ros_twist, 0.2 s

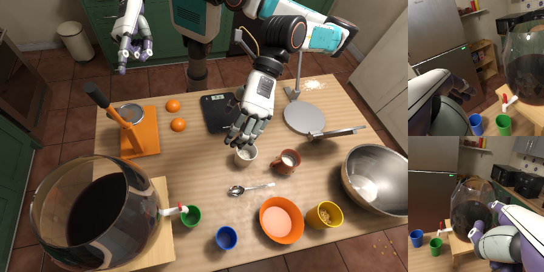R 482 186 1342, 3 50 -87, 99 10 9, 0, tips 33 78 95, 26 140 92, 5 29 74, -9 26 71, -20 29 68. L 496 429 1285, 33 -29 -90, -85 -51 -14, 86, tips 15 3 122, 21 -98 121, 4 -99 123, -12 -98 120, -28 -97 101. Camera 769 523 1694, -44 -26 -86, -55 83 3

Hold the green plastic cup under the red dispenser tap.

right_twist: {linear: {x: 0.033, y: 0.109, z: 0.008}, angular: {x: 0.54, y: -0.07, z: 0.12}}
right_gripper: {position: 0.000}
right_thumb: {thumb_x: 0.000, thumb_y: 0.000, thumb_z: 0.000}
right_index: {index_x: 0.000, index_y: 0.000, index_z: 0.000}
right_middle: {middle_x: 0.000, middle_y: 0.000, middle_z: 0.000}
right_ring: {ring_x: 0.000, ring_y: 0.000, ring_z: 0.000}
right_little: {little_x: 0.000, little_y: 0.000, little_z: 0.000}
left_twist: {linear: {x: 0.116, y: 0.029, z: 0.000}, angular: {x: -0.37, y: -0.26, z: 0.54}}
left_gripper: {position: 0.086}
left_thumb: {thumb_x: 0.000, thumb_y: 0.000, thumb_z: 0.000}
left_index: {index_x: 0.000, index_y: 0.000, index_z: 0.000}
left_middle: {middle_x: 0.000, middle_y: 0.000, middle_z: 0.000}
left_ring: {ring_x: 0.000, ring_y: 0.000, ring_z: 0.000}
left_little: {little_x: -0.006, little_y: 0.001, little_z: 0.000}
